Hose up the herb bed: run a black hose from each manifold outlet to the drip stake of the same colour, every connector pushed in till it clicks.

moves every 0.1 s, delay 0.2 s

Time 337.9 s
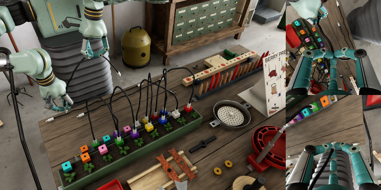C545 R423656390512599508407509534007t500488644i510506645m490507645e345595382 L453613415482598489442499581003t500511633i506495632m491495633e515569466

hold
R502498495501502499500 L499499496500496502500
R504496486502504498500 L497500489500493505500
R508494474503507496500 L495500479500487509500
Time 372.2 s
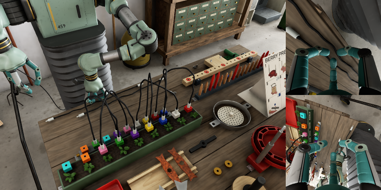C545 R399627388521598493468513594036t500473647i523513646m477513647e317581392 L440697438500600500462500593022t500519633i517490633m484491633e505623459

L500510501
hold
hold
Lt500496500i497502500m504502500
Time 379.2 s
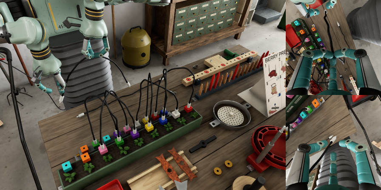C545 R418638397501600500416501554036t500473647i523513646m477513647e348578383 L453613415482598489442498581002t500511633i506495631m493494633e515571465

R500501502500500500500
hold
hold
R500505502
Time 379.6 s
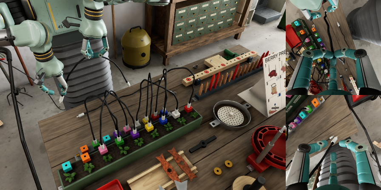C545 R418640398502600500416502554036t500473647i523513646m477513647e349579383 L452613415482598489442498581002t500511633i506495631m493494633e515571465

R500511502501500500500
R501521503
R501526503502500500500
R501525503
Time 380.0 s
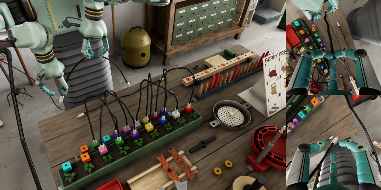C545 R418643398502600501416501554036t500473647i523513646m477513647e349581383 L453613415482598489442498581002t500511633i506495631m493494633e515571465

R501520503
hold
hold
hold
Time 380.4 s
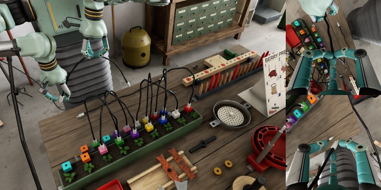C545 R419649398501600502416500554036t500473647i523513646m477513647e349585382 L453613415482598489442498581002t500511633i506495631m493494633e515571465

Rt500504500i497498500m504498500
Rt500512500i490494500m510494500
R500499501t500507497i491495496m509495496
Rt500502500i498499500m502499500
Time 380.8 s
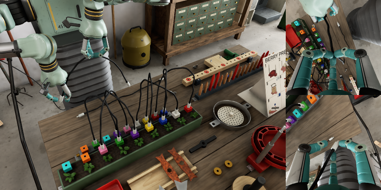C545 R419650398502600502416500554028t500478647i520511647m481511647e349586382 L453613415482598489442498581002t500511633i506495631m493494633e515571465

Rt500501500i498499500m502499500
Rt500513495i485492493m515491493
Rt500501501i499500501m501499501
Rt500502499i497498498m504498498
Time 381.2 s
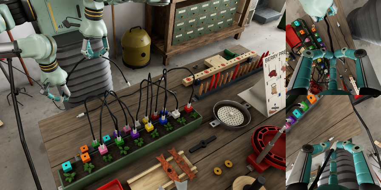C545 R419650398502600502416500554012t500485645i512507645m488507645e349586382 L453613415482598489442498581002t500511633i506495631m493494633e515571465

Rt500513493i484491490m517490489
Rt500524485i472484477m529483476
Rt500525484i472484476m529483474
Rt500525484i472484476m529483474
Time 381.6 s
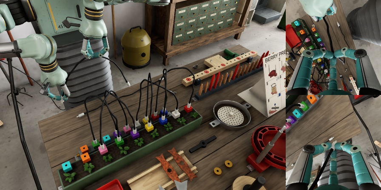C545 R419650398502600502416500554008t500486644i510506644m490506644e349586382 L453613415482598489442498581002t500511633i506495631m493494633e515571465

hold
Rm528482475
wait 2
R502499493500501499500 L499500496500497502500
R506500483501501496500 L497501489500493504500
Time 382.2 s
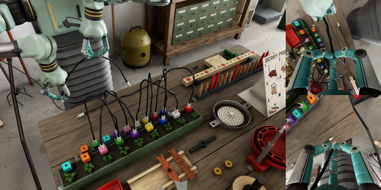C545 R419650398502600502416500554007t500487644i509506643m491506644e349586382 L453613415482598489442498581002t500511633i506495631m493494633e515571465

R511500467503501493500 L494504478500488508500e495520489
R515501455504501490500 L492505470500484511500
R517501446504501488500t500524484m528481475 L490507464500482513500
R519501443504501487500 L489508462500480513500
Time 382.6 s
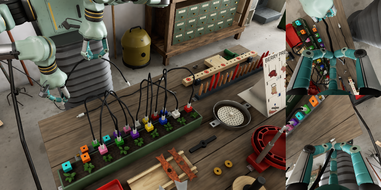C545 R420650394504600503416502555007t500487644i510506643m491507644e348587382 L452613412479597489437496578002t500511633i506495631m493494633e515573464

R519501443504501487500 L489508463500480513500
R520501443504501488500 L489507464500480513500
R524502446503501490500 L491508468501480512500
R529503448502501493500 L493509473502480510500
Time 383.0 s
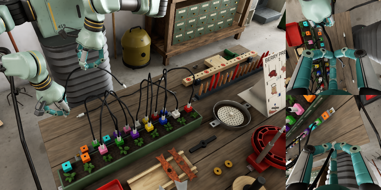C545 R427651375519598509418511556007t500487644i510505643m491506644e347592382 L448616398468593483423484562002t500511633i506495631m493494633e511583459

R534505452m527480475 L495510479504480508500
R538507455 L496510484506480507500
R537510459 L497510487507480506500
R534513464 L496510488507480506500
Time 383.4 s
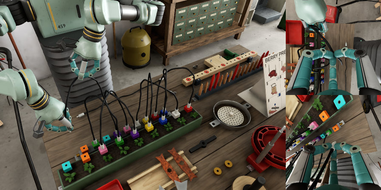C545 R436653358526596512419515557007t500487644i509505643m491506644e359594381 L445619389462590478414474543002t500511633i506495631m493494633e508588456

R524518475 L496510488507480506500
R514522486 L496511488507481506500
R505522494 L497510488508481506500
R501518499t500525483i471483474m530482473 L496510488508481506500
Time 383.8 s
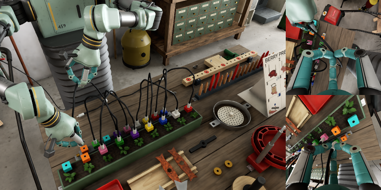C545 R447657347526596512419515557007t500487644i509505643m491506644e375597383 L444623385461589477409465521003t500511633i506495631m493494633e505592454

R500512501500500499500 L496510488508480506500
R500507502 L496510488507481506500
L497509490506483505500e488512492
L498507492505487504500e490510494
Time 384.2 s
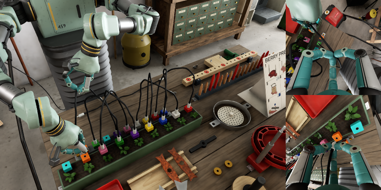C545 R447664346527596512419515557007t500487644i510505643m491507644e376600383 L443627380460589477409458499002t500511633i506495631m493494633e502595451

Le493507496
hold
hold
L500499502500499500500
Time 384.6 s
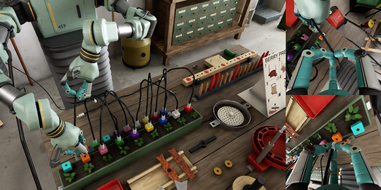C545 R448664346527596512419516557007t500487644i510505643m491507644e376600383 L442629377459588476412455484002t500511633i506495631m493494633e500597450

L500499502
hold
hold
hold
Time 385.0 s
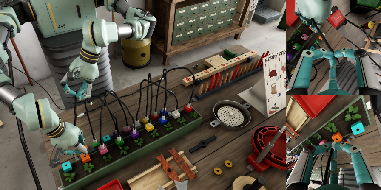C545 R448664346527595512419516557007t500487644i510505643m491507644e376600383 L442629377460588476412455483002t500511633i506495631m493493633e500597450

hold
R499498503
hold
hold
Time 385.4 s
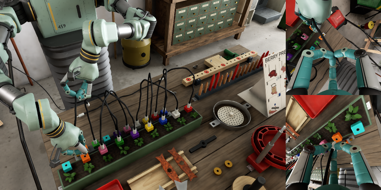C545 R448664346527595512419516557007t500487644i510505643m491507644e376600383 L442629377460588476412455483002t500511633i506495631m493493633e500597450

hold
hold
hold
hold
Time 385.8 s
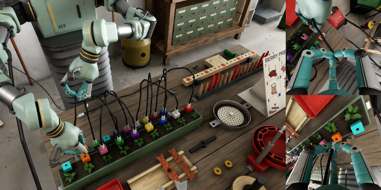C545 R447664346527595512419516557007t500487644i510505643m491507644e376600383 L442629377460588476412455483002t500511633i506495631m493493633e500597450

hold
hold
hold
hold
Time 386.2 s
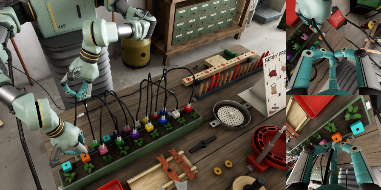C545 R447664346527595512419516557007t500487644i510505643m491507644e376600383 L442629377460588476412455483002t500511633i506495631m493493633e500597450

hold
R500500502499500501500
R500502502499500502500
R500505502498500503500
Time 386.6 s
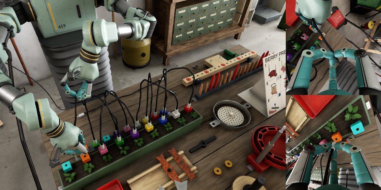C545 R447664346527595512419516557007t500487644i510505643m491507644e376600383 L442629377460588476412455483002t500511633i506495631m493493633e500597450

R500508502
R500509502
R500509503
R500507503
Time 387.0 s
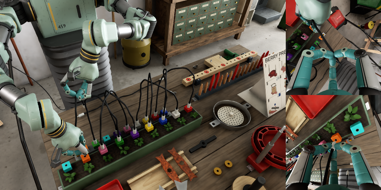C545 R447666346525596511419514557007t500487644i510505643m491507644e377601384 L442629377460588476412455483002t500511633i506495631m493494633e500597450

R500505503
R500503502
hold
hold
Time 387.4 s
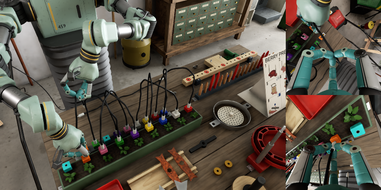C545 R447668346525596510419515557007t500487644i510505643m491507644e377602384 L442629377460588476412455483002t500511633i506495631m493494633e500597450

hold
L500503501
R500502502 L500506501
R500504502 L500508501
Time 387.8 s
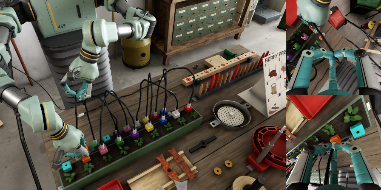C545 R447669346525596510419515557007t500487644i509505643m491507643e378602384 L442629377460588476412455483002t500511633i506495631m493494633e500597450

R500506503 L500507501
R500509503
R500511503
R500513504
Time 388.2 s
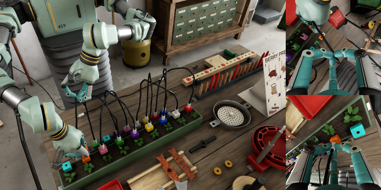C545 R447669346525596510419515557007t500487644i509505643m491507643e378603384 L442632377460588476412455483002t500511633i506495631m493494633e500599450

R500515504
R500516504
R500517504501500501500
hold
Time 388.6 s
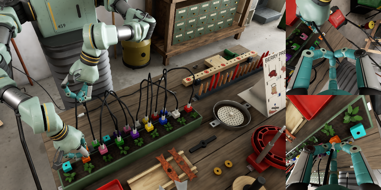C545 R447670346525596510419515557007t500487644i509505643m491507643e378603384 L442632378460588476412455483002t500511633i506495631m493494633e500599450

L501499501
hold
hold
hold
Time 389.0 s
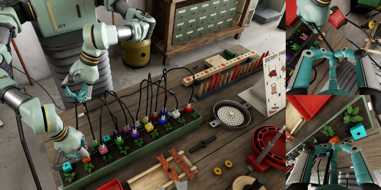C545 R447671346525596510419515557007t500487644i509505643m491506643e378604384 L442632378460588476412455483002t500511633i506495631m493494633e500599450

hold
L502500500
hold
hold
L501500500
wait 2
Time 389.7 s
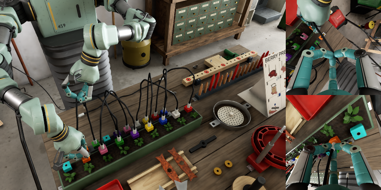C545 R447671346525596510419515557007t500487644i509505643m491507643e378604384 L442632377460588476412455483002t500511633i506495631m493494633e500599450

R500512504
R500510504
R500507503
R500504503
R500501503
R500499502
R500497502
